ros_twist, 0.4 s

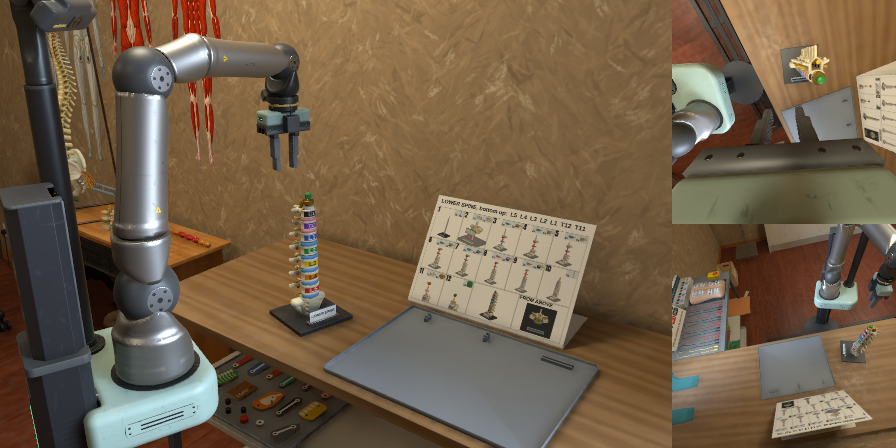R 411 161 423, 0 0 -100, 100 5 0, 32. Base. Camera -198 -1058 754, 49 81 -33, 85 -52 -1

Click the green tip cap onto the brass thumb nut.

finished: true
